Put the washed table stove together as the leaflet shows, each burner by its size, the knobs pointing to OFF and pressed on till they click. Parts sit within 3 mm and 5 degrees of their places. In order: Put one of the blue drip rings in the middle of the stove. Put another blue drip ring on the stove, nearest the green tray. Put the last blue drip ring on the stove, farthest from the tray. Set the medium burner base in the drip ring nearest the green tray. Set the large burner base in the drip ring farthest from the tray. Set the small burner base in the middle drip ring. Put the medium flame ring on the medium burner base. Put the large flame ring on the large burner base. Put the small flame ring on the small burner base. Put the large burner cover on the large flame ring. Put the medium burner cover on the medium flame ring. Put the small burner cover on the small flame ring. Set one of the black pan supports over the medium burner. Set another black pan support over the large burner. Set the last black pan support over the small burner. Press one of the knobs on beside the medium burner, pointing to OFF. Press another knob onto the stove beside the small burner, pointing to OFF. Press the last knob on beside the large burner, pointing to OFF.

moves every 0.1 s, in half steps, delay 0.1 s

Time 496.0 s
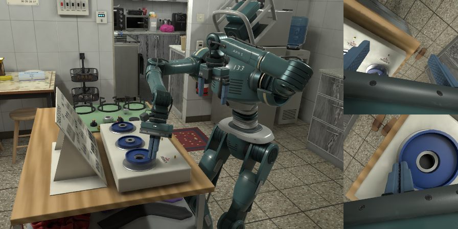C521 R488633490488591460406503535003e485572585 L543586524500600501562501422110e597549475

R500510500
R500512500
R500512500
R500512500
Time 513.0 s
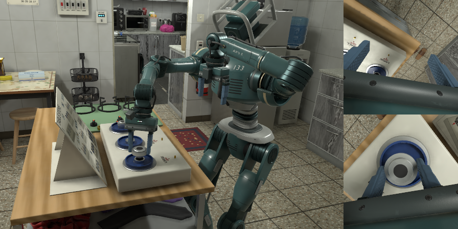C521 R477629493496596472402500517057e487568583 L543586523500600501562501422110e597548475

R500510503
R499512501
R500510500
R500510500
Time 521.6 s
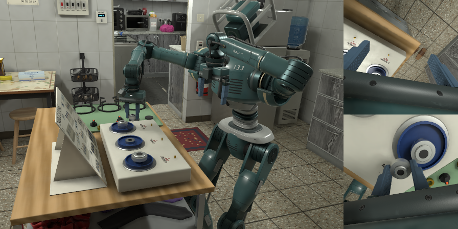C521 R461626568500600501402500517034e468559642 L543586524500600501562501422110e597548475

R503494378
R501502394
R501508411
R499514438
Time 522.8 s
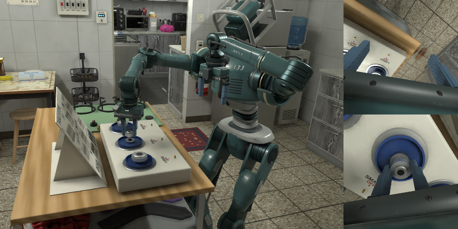C521 R462630533500600500402500517034e473563606 L543586524500600501562501422110e597548475

R504502502
R504506502
R501508501
R501510501
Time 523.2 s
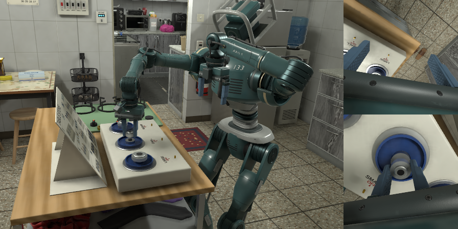C521 R463631533500600500402500517034e473563607 L543586524500600501562501422110e597548475

R500510500
R500512500
R500510500
R500510500
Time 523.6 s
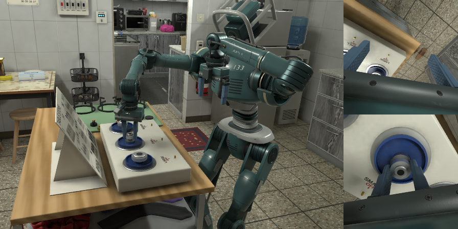C521 R463633533500600500402500517034e473564607 L543586524500600501562501422110e597548475

R500510500
R500508500
hold
hold
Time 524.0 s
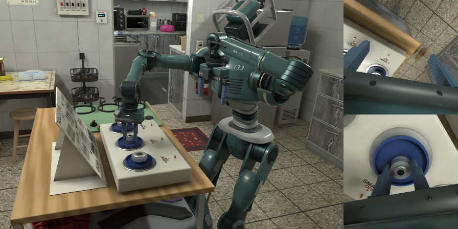C521 R463635533500600500402500517034e472565606 L543586524500600501562501422110e597548475

R500500500500500500514
hold
hold
hold
hold
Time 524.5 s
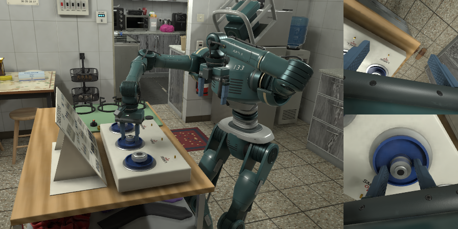C521 R463635533500600500402500517048e472565606 L543586524500600501562501422110e597548475

hold
R500480500
R497458506500498500500
R482446528500492500500
R465450556501486499503
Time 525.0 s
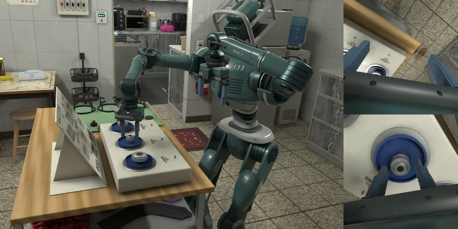C521 R463631533500600500401500517048e472563607 L543586523500600501562501422110e597548475

R445466582501482499500
R435486600500480500503e481492590
R432500609500480500500e485498594
R432508609500480500504e489506587
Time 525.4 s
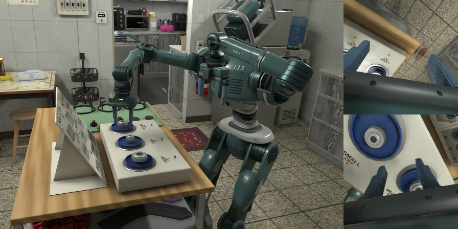C521 R452623550500600500400500504054e469560623 L543586523500600501562501422110e597548475

R431514607501480499500e496512586
R431518607501480499500e501514579
R431522607500480500500
R432524606500480500500
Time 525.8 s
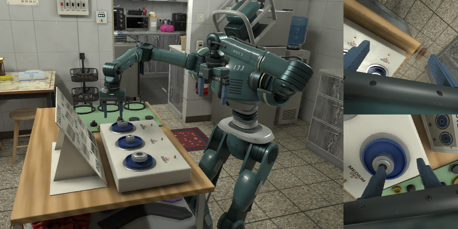C521 R437626573500600500401500489058e467562641 L543586523500600501562501422110e597549475

R434532604500480500500
R437542599500480500500
R448552579500482500500
R460556560500486500500
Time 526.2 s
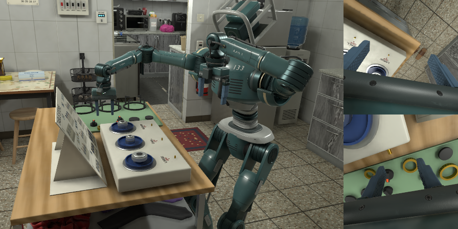C521 R422633596500600500403500474058e469567654 L543586524500600501562501422110e597548475

R478552535501490501500
R491542514501494501500
R497524503
hold
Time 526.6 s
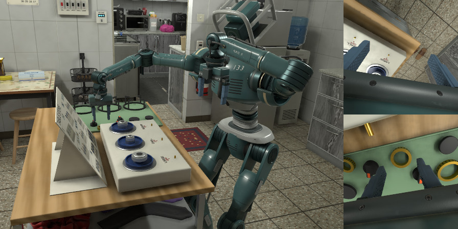C521 R417644604500600500406500467058e469572656 L543586524500600501562501422110e597548475

hold
hold
hold
R500514500
R501528501
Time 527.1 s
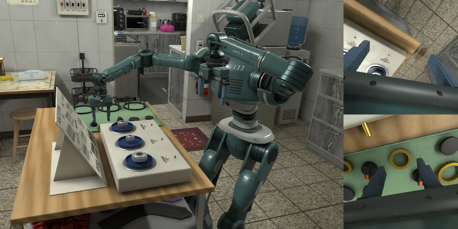C521 R417645604500600501406500466058e469572656 L543586524500600501562501422110e597548475

R501536501499498499500
R500536500e497508491
R500532500
R500526500
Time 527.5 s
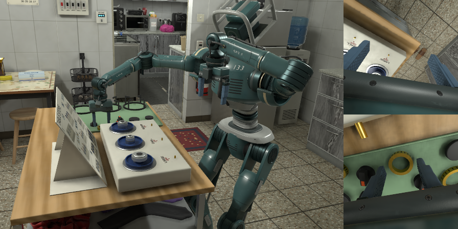C521 R417651604500600500406500466058e468574654 L543586524500600501562501422110e597548475

R500514500
hold
R500500500
R500500500500500500479
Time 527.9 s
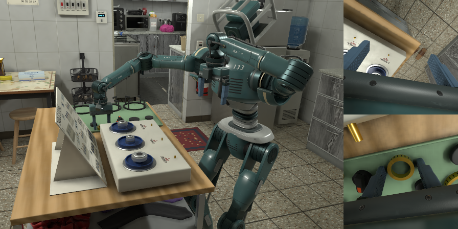C521 R417655604500600500406500466058e468576654 L543586524500600501562501422110e597548475

hold
hold
hold
hold
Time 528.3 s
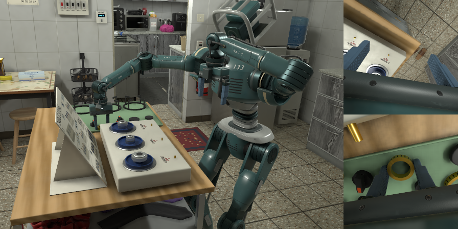C521 R417655604500600500406500466046e468576654 L543586524500600501562501422110e597548475

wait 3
R501480499
R506456494
R519434479
R538422461
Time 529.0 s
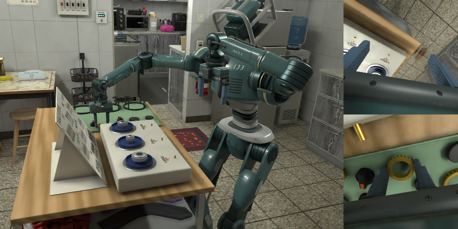C521 R417651604500600500406500466046e468574655 L543586524500600501562501422110e597548475

R555422442
R568426430
R576434420501500499500e497464470
R579444417
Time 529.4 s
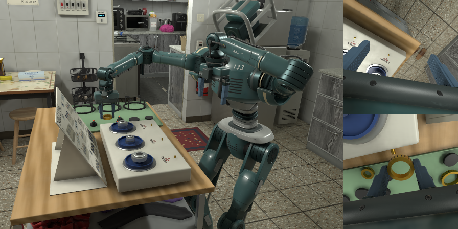C521 R429634592500600500406500466046e469567655 L543586524500600501562501422110e597548475

R574458424
R564472437
R547490453
R531506468
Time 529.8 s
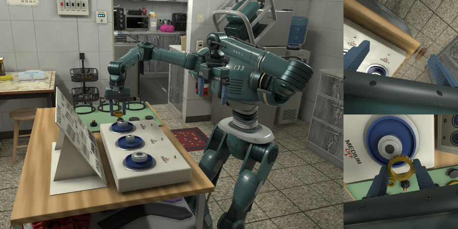C521 R444625576500600500406501466046e468562647 L543586523500600501562501422110e597548475

R516518482
R504520493
R501514499
hold
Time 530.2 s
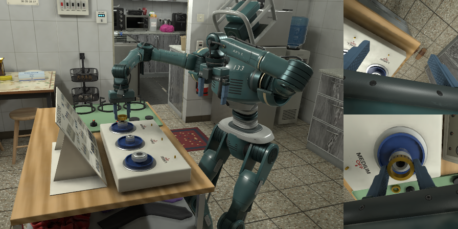C521 R449627572501600500406501466046e468562644 L543586523500600501562501422110e597549475

R500500500
hold
hold
R500504503
R500508503
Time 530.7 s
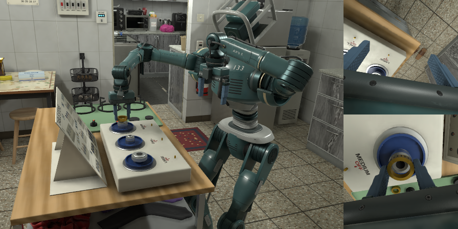C521 R449628572501600500406501466046e467563644 L543586524500600501562501422110e597549475

R501510501
R500510500
R500512500
R500510500
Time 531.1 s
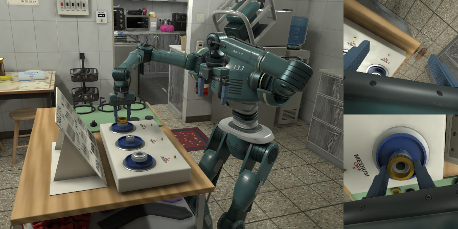C521 R449630572501600500406501466046e467564644 L543586524500600501562501422110e597549475

R500506500
hold
hold
R500500500500500500513
hold
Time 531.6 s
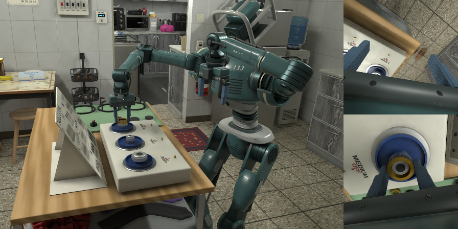C521 R449632572501600500406501466046e467564644 L543586524500600501562501422110e597549475

hold
hold
hold
hold
R499484501499502499500
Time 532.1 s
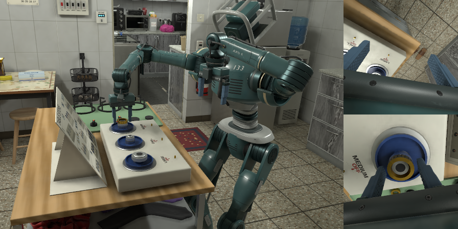C521 R449632572501600500406501466059e467564644 L543586524500600501562501422110e597549475

R497470503499506499500
R493470504497510500500
R487480507496512498500e504488513
R471484516492520497500
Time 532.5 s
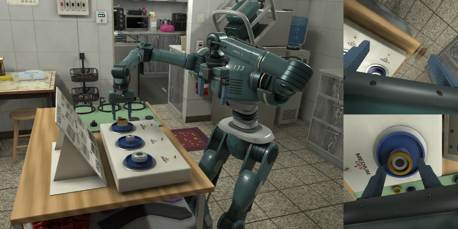C521 R448627573501600499405501470059e468563645 L543586524500600501562501422110e597549475

R453488528487532498504
R430498542483544500500
R411510551479554501508
R399518557476562501500
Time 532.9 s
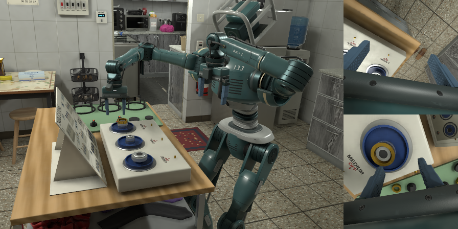C521 R438625578501599489400500492063e469563652 L543586524500600501562501422110e597549475

R392524561474566505503
R389526564476566509500
R388528565478566512500e511514529
R389532564478566515500
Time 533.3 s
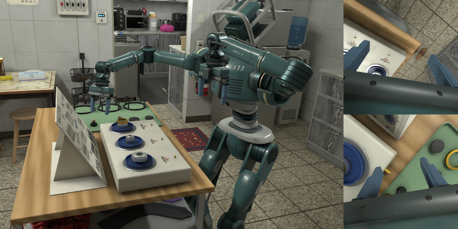C521 R415629591489596473408501539070e471569662 L543586524500600501562501422110e597549475

R392534564481564518500
R405538557484558518500
R422542546488550517500
R453540528493534513500
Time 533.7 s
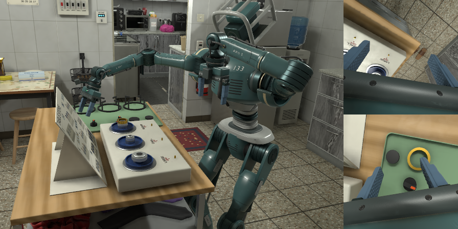C521 R392637605465589470435501576070e472573664 L543586524500600501562501422110e597549475

R477536514495520510500
R493522504
R499508499501502501500
hold
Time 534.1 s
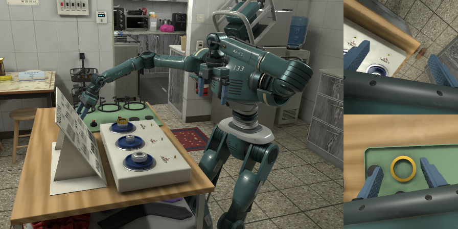C521 R385644609455585473450501587070e471576663 L543586524500600501562501422110e597549475

R501500499500500500500
R500502500
R500514500
R500526497
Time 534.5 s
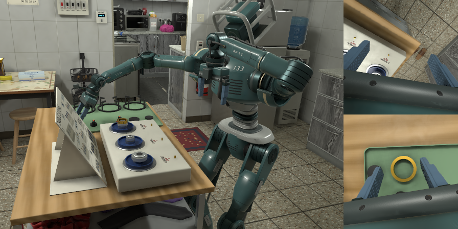C521 R386644609454585474450500587070e471576663 L543586524500600501562501422110e597549475

R499532499500502500500
R499532499
R500530500
R500524500
